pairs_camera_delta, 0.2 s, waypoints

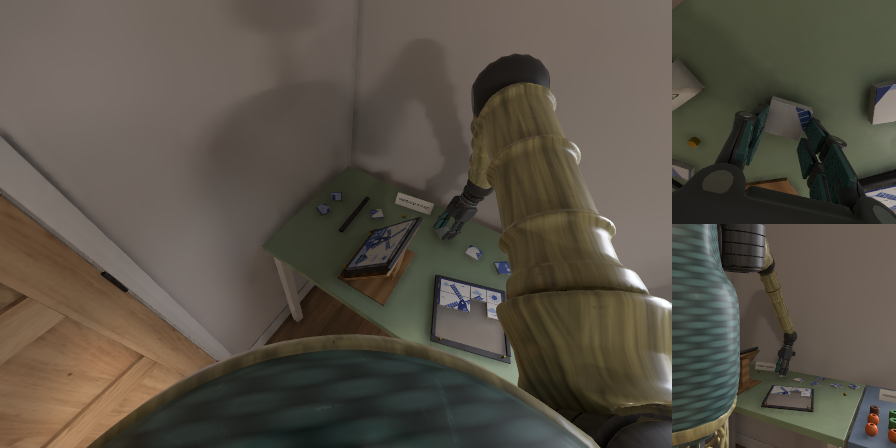R 422 23 1076, -25 67 70, 30 74 -60, 49. Camera 882, 0 -64 -77

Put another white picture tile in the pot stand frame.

position x=+1 y=-9 z=-29 rotation rx=+0.0 ry=-3.1 rz=-4.5 grip=-6
